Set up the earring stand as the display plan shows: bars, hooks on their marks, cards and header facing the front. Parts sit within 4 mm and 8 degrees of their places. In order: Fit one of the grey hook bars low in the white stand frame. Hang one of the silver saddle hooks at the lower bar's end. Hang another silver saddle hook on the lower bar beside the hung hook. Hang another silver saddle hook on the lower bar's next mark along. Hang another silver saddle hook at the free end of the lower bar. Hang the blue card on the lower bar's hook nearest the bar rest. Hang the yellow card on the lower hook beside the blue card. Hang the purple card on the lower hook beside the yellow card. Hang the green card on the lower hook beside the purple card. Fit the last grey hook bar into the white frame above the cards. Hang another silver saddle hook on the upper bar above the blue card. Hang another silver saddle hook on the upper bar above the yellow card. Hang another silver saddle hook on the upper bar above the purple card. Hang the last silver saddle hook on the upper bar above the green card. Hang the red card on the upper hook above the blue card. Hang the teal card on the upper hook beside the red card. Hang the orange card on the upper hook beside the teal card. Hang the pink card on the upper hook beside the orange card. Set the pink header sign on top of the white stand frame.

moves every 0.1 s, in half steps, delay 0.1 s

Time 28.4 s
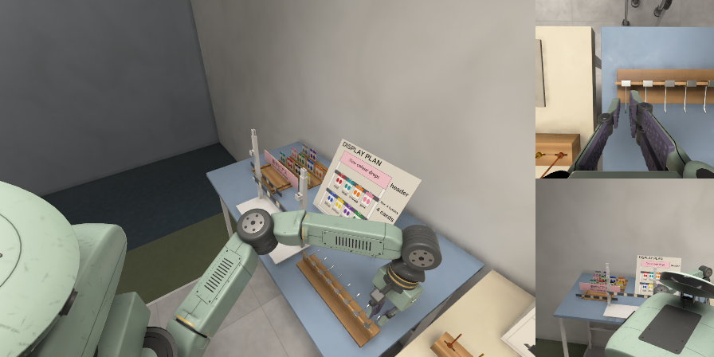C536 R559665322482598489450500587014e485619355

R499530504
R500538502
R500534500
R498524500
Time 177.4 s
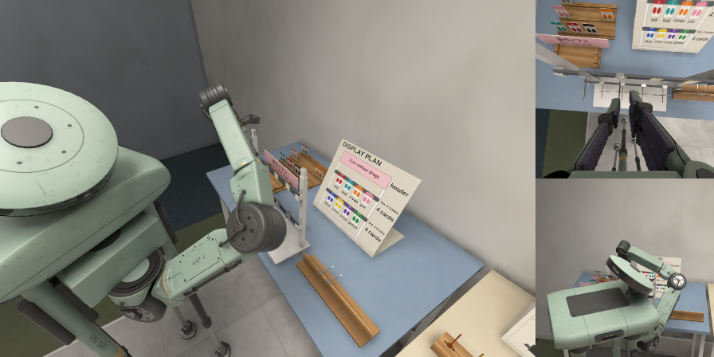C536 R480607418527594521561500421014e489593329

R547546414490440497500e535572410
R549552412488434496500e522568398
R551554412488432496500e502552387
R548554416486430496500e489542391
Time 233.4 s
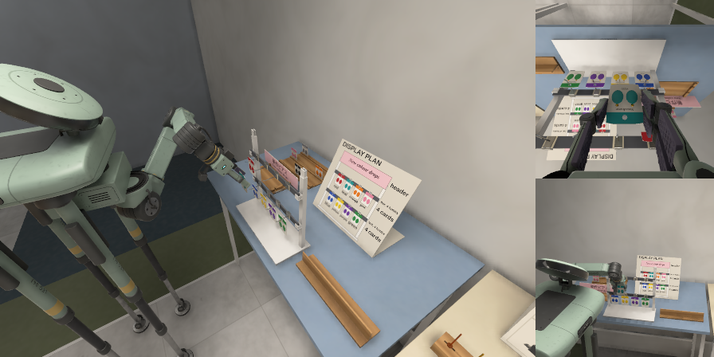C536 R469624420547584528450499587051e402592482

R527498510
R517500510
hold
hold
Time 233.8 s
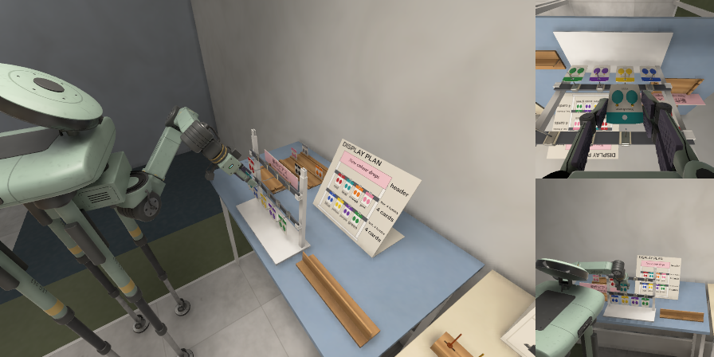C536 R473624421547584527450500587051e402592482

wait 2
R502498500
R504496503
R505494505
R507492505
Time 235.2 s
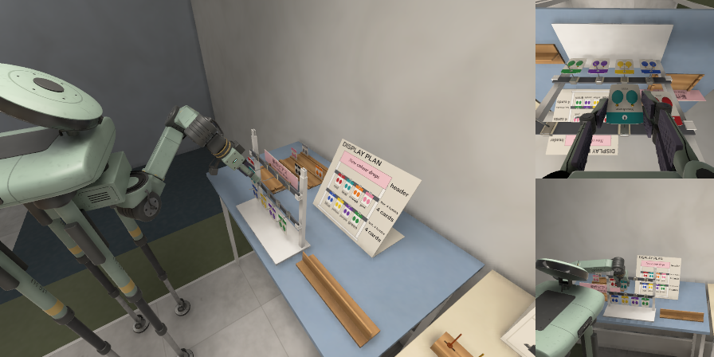C536 R477621423548584527450500587051e403592481

R509506505e519522507
R509506505e521524507
R509504505e518518504
R509502505
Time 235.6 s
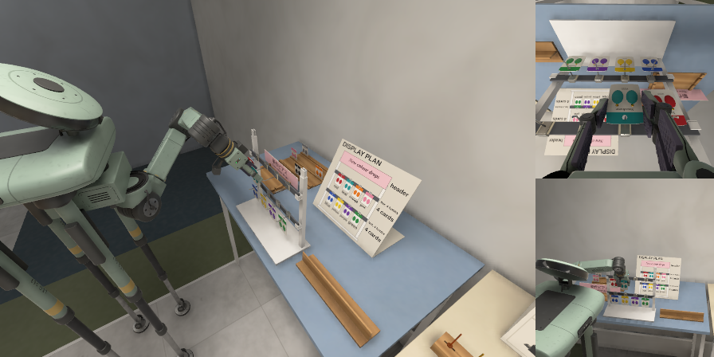C536 R479622424548584527450500587051e407596483

R511500506
R511500506
R509502505
R509502505
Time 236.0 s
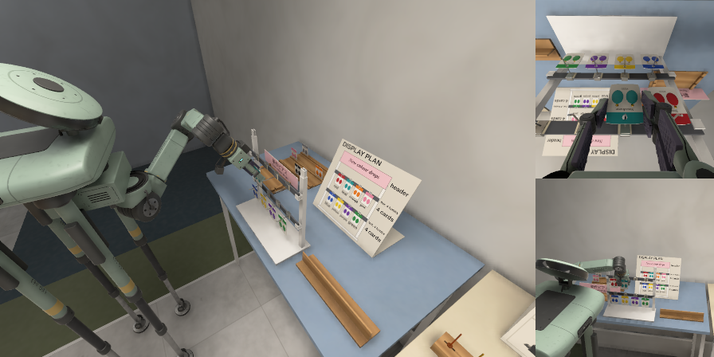C536 R481622426547584528450500587051e407597483

R509500505
R511500506
hold
hold
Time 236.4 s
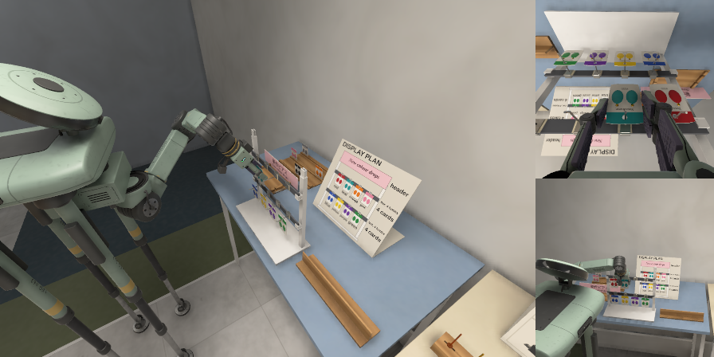C536 R483622427547584527450500587051e408597483

hold
R500500500500500500510
R500500500500500500507
hold
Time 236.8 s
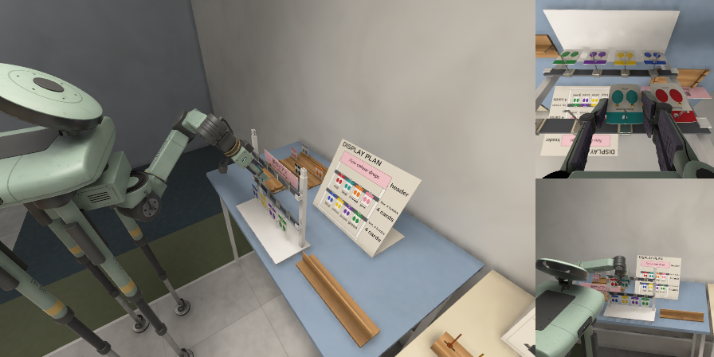C536 R483622427548584527450500587056e408597483

hold
R498498500
R492488497
R487476492
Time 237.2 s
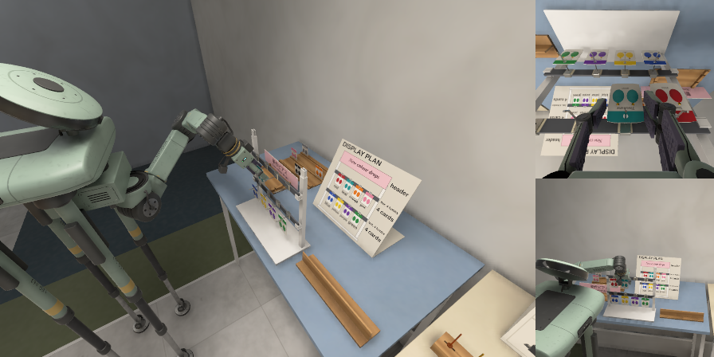C536 R483621426548584527450500587058e407597483

R478460487
R474452484
R481450491
R494454501500502500500
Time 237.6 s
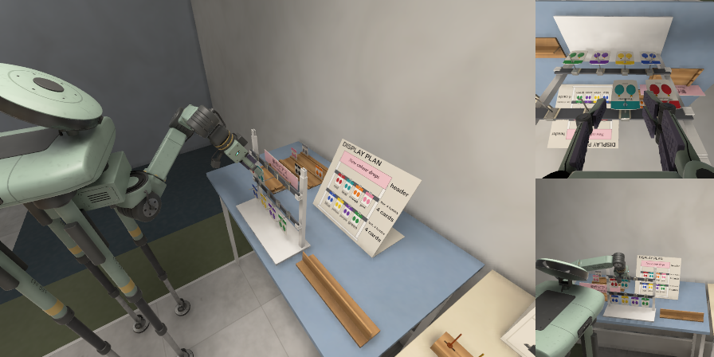C536 R478613424548583527450500587058e406593480

R523454523496504499500
R550456545494504499500
R572468563492504499500
R581482568494502499500
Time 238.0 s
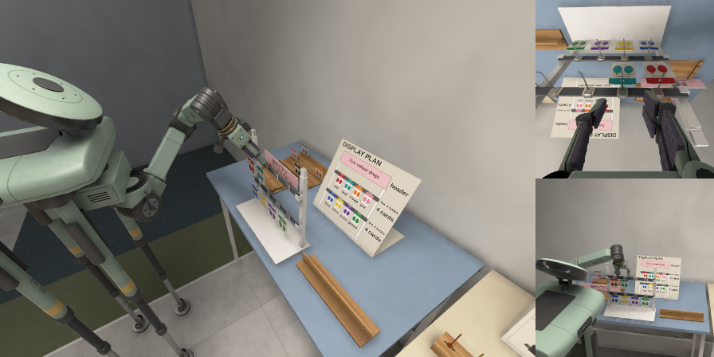C536 R487604432549584523453503588058e407593481

R587504571494498501500
R585524569494496501500e528532504
R581542570492494499500e527540510
R575550573492494499500e522542513
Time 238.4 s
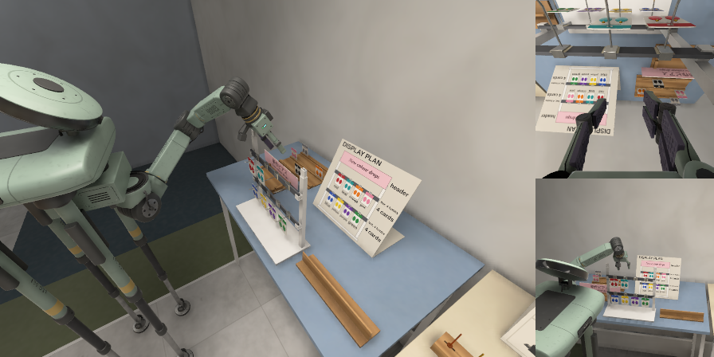C536 R504607446547586519451507587058e412599481

R568550578492496499500e516542514
R559546583492498499500
R554540592492498499500
R551536596492500497500
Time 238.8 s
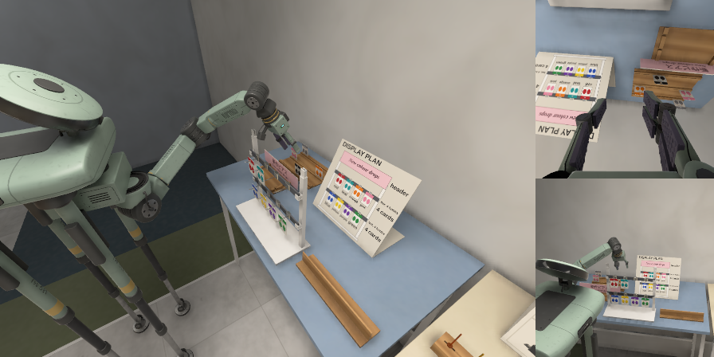C536 R516617463546588515449513585058e415607484

R551538596495502495500
R552546592497504495500
R551558582501504496500
R553574570507502495500
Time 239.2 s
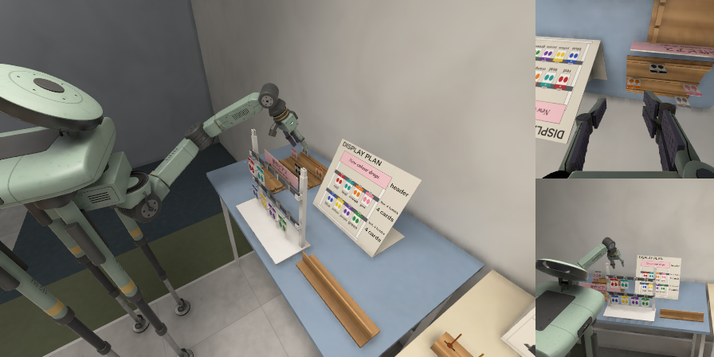C536 R527626482548587511451516586058e418614485

R550588549513500494500
R548598531519500495500
R544602514521498497500
R542604502521498497500e518548501
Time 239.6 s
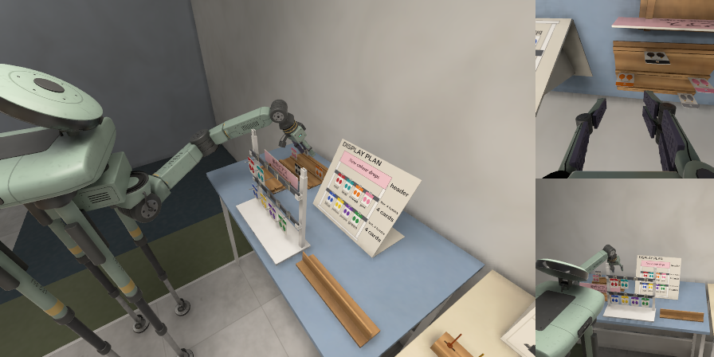C536 R536645489550584520451508587058e421623486

R535588497519498497500e516542498
R529572496515500496500
R522548501
R518532504
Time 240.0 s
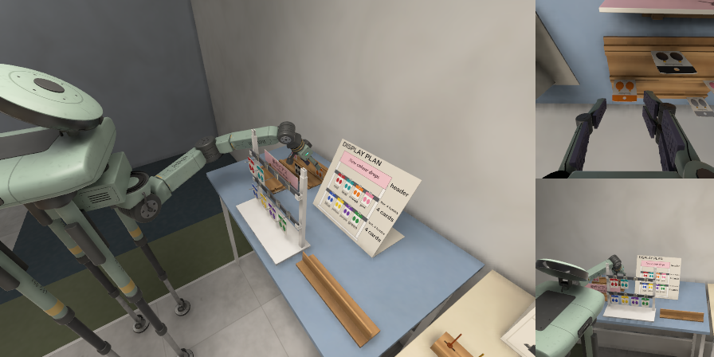C536 R542659489551581529451500587058e423629486

R509516505
R504506503
R500500500
hold
hold
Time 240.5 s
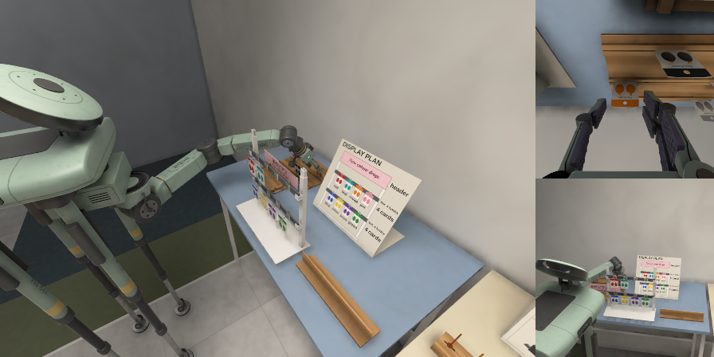C536 R544662490551581528451500587058e425631485

hold
R506508503502500498500
R511520506
R519532511
R522536513
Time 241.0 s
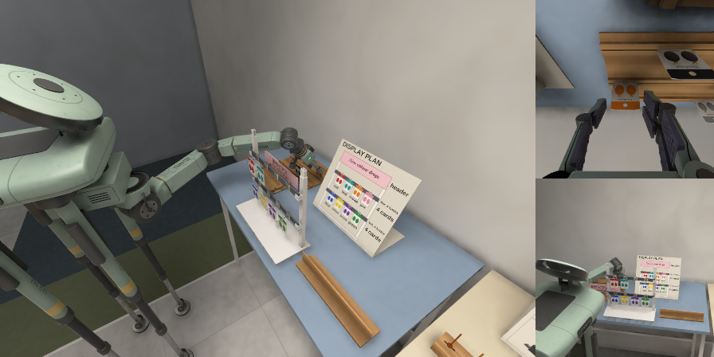C536 R546665491552580529451500587058e426632484

R520534513
R517526508
R509514505
hold
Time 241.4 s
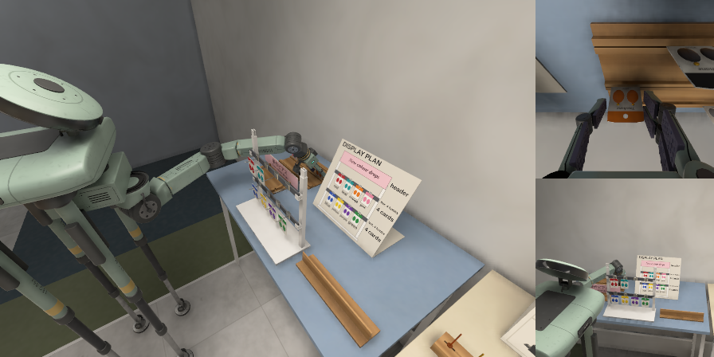C536 R549671493552580529451500587058e428635483

hold
R500500500500500498487
R500500500
hold
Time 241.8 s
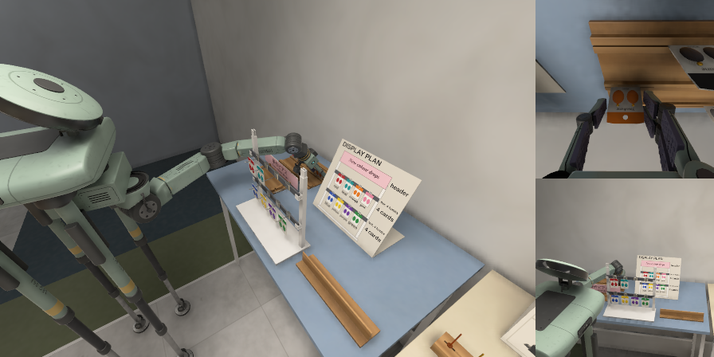C536 R549671493553580529451500587052e428635483

hold
hold
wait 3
R498486500
R498470500
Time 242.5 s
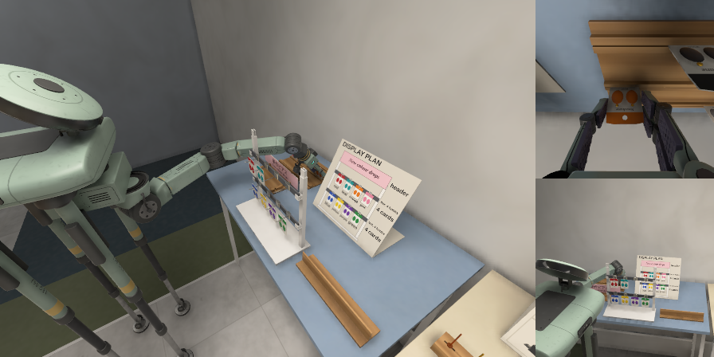C536 R549671493553580529451500587051e428635483

R496446497
R494428497
R480424499500500502500
R463430505498502502500
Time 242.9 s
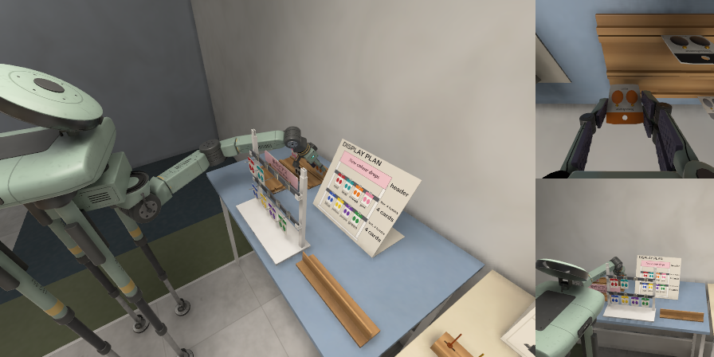C536 R548659493553580529451500587051e427628482

R436442509496504501500e451482533
R414448510494504501500
R398458510492504503500
R392466507491506505500
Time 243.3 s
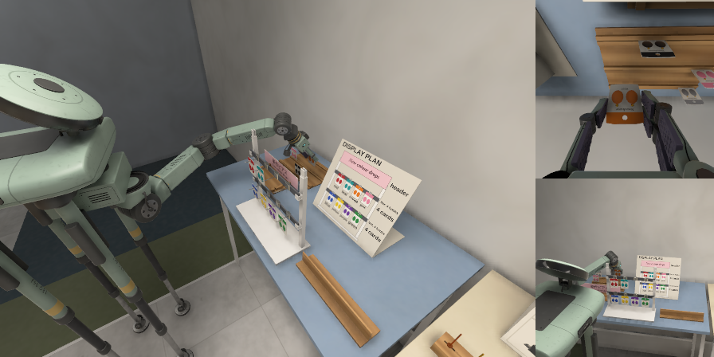C536 R534647494553581526453502588051e414625491

R389472502493506505500
R389476498493504505500
R390480493495504505500e415500528
R389482486e414504524
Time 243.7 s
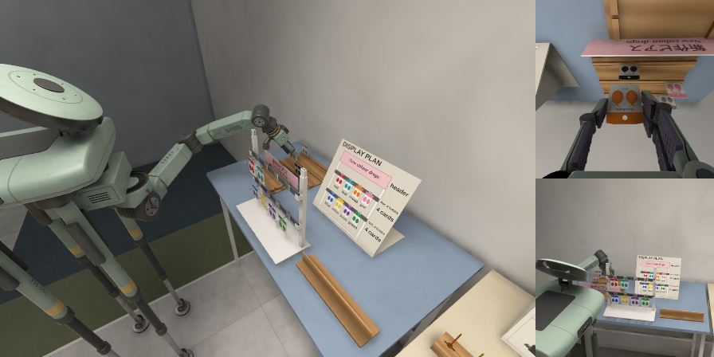C536 R512641494552583521455505589051e395624498

R390484478499502506500e417502519
R391486470
R392486463501500506500
R395488455501500506500
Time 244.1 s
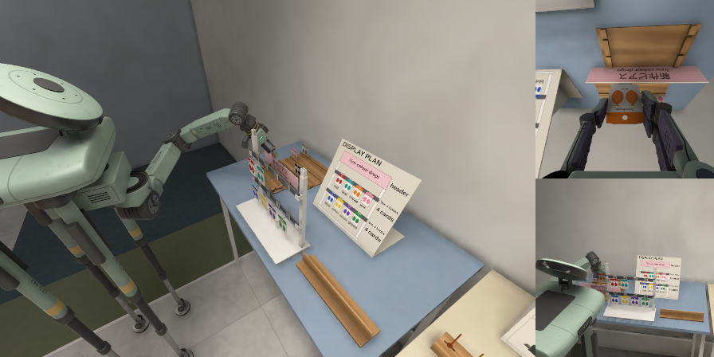C536 R489638490550584520457504590051e378624501

R401490446503500507500
R408492438
R416494425501500504500
R427494415501500504500
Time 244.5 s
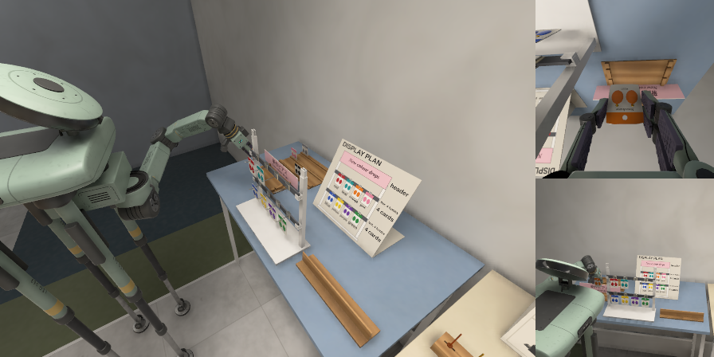C536 R469636478548585523456501590051e365621501

R443494403
R462494394499500504500
R483492391
R500490387498500502500
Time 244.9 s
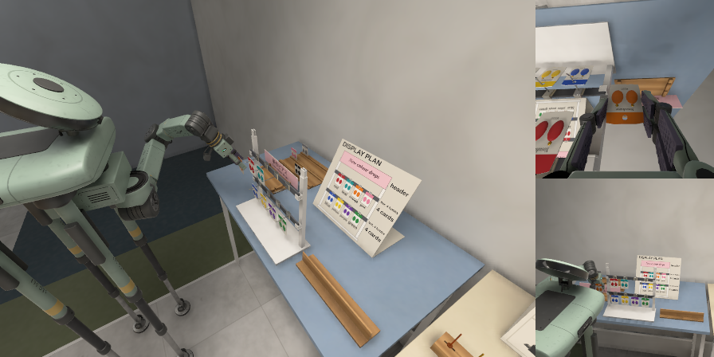C536 R459634461547585524456499590051e365616499

R516488389498498500500
R526486389
R533482392498498498500e607448459
R539480394e618460452
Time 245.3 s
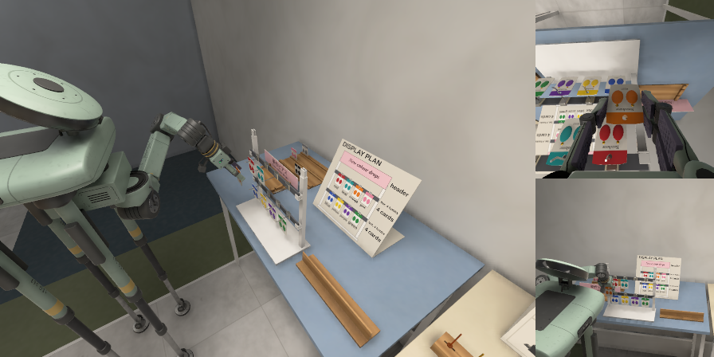C536 R462632436546586524454499589051e386599491

R545478395501498496500e625470443
R547478398503496496500e617468432
R548478406e611480431
R548480420500498498500e594488435
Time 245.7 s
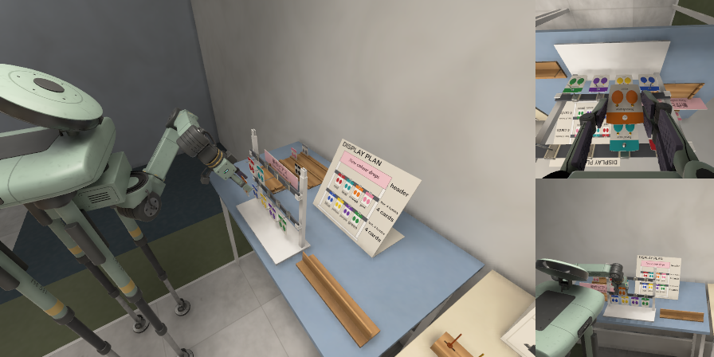C536 R470628417546585526452499588051e405594482

R542486443500498498500e566492449
R534490471e533494468
R529494496
R525498510500500498500
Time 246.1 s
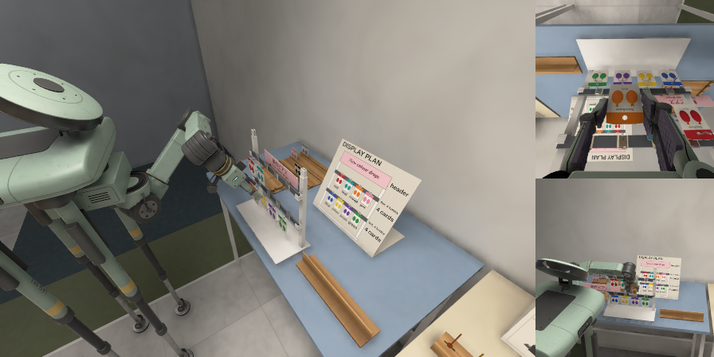C536 R479624405546584528451498587051e419591471

R517502510
hold
hold
R500498500
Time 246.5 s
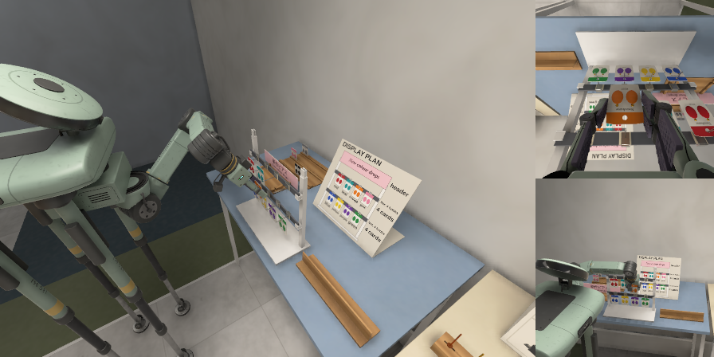C536 R482624406547584528451499587051e419592471

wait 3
R502498500
R504496503
R506494503
R507492505
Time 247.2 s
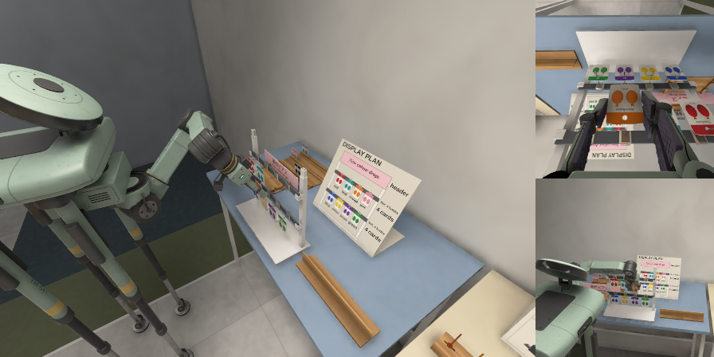C536 R483624406547584528451499587051e419591471

R507492505
R507492505
R508492503
R506492503
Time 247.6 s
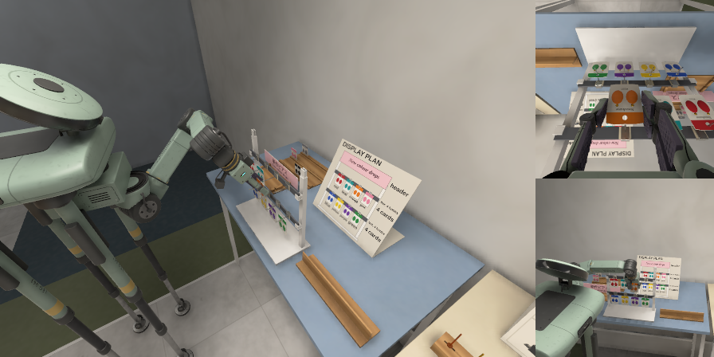C536 R484622407547584528451499587051e419591470

R508494503
R509496505
R509502505
R509504505
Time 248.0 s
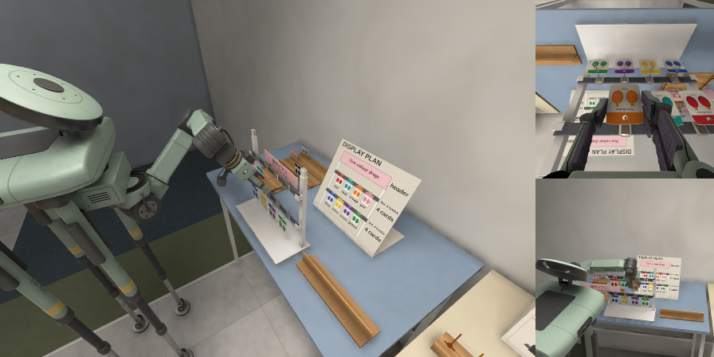C536 R486621408547584528451499587051e419591470

R509504505
R509504505
R509504505
R511504506
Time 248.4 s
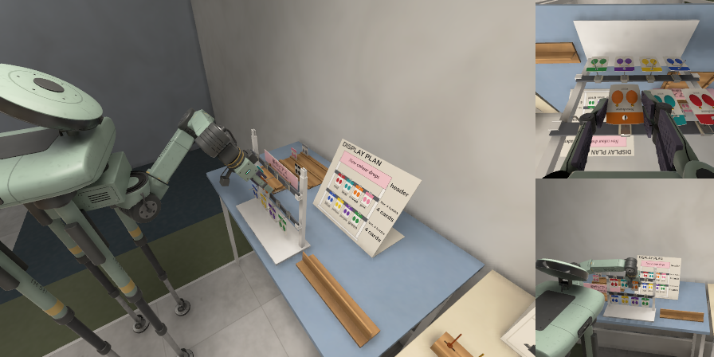C536 R488622409547584528451499587051e420592471

R511502506
R511500506
R509500505
R509500505
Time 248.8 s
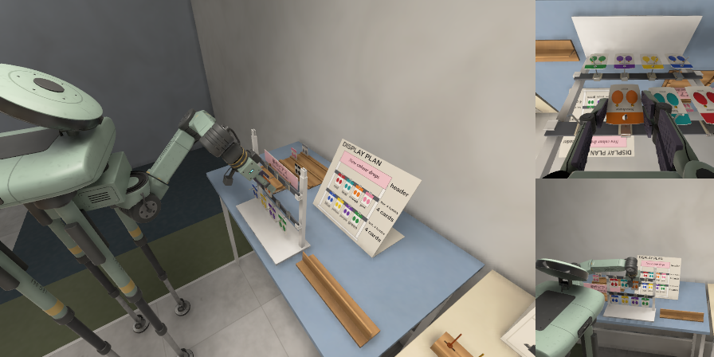C536 R490622410547584528451499587051e420592471

R511502506
R511502506
hold
hold
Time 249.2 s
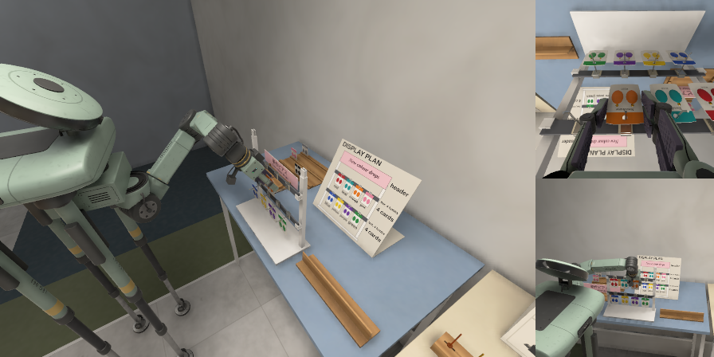C536 R492622412547584528451499587051e420593471

hold
R500500500500500502510
R500500500500500502507
hold
